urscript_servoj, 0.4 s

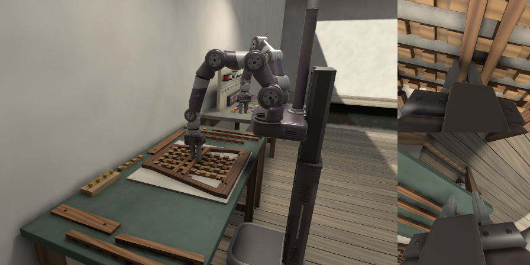R joints 46 28 21 109 0 21 -1, 304 -441 132, 0 0 -100, -70 -71 0, 34. L joints 10 29 47 88 -2 22 82, 379 248 47, -11 0 -99, 99 -1 -11, 21. Torso joints 803. Base. Camera -51 1269 566, 36 -87 -33, -92 -38 1
servoj([0.8028, 0.4800, 0.3749, 1.9086, -0.0002, 0.3735, -0.0220]) # right
rq_move(162) # right
servoj([0.1748, 0.5024, 0.8189, 1.5425, -0.0388, 0.3837, 1.4267]) # left
rq_move(197) # left
set_torso([0.803])
set_base([0.000, 0.000, 0.0000])

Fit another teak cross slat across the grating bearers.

servoj([0.8008, 0.4830, 0.3738, 1.9051, -0.0022, 0.3761, -0.0181]) # right
servoj([0.1801, 0.4548, 0.8725, 1.5909, -0.0073, 0.2292, 1.3942]) # left
rq_move(255) # left
set_base([0.000, 0.000, 0.0002])
